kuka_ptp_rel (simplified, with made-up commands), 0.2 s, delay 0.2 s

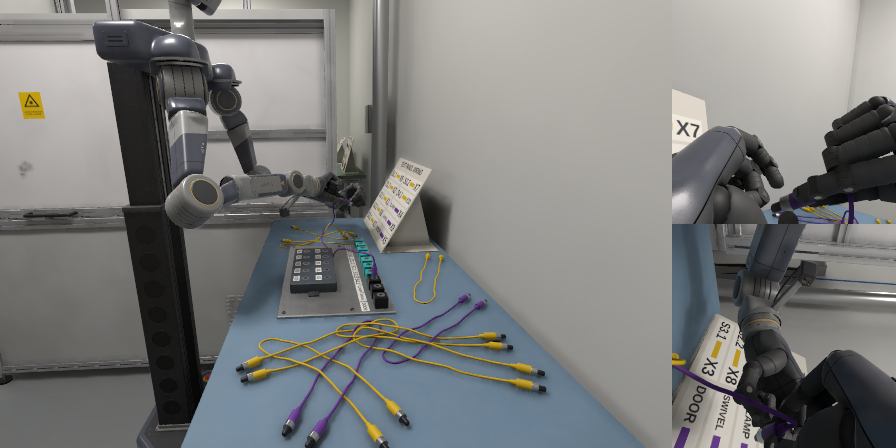R joints 67 37 -115 103 17 -8 -40, 479 6 169, 85 21 -49, -6 95 30, 2, tips 15 34 124, 16 56 126, 7 45 63, -10 42 56, -22 42 51. L joints 21 23 -29 50 119 -75 -69, 500 10 154, -14 -95 -27, -68 29 -68, 11, tips 17 -29 107, 17 -66 108, 7 -43 74, -10 -40 65, -22 -39 58. Torso joints 727. Base. Camera 395 -1159 405, 5 96 -26, 100 -5 -1

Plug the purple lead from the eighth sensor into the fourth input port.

R: PTP_REL {A1 2.67, A2 2.32, A3 -1.52, A4 2.67, A5 1.44, A6 -2.10, A7 1.55}
R: GRIP(0.0)
L: PTP_REL {A1 9.77, A2 -3.08, A3 -1.74, A4 12.44, A5 -11.76, A6 1.31, A7 7.64}
L: GRIP(10.2)
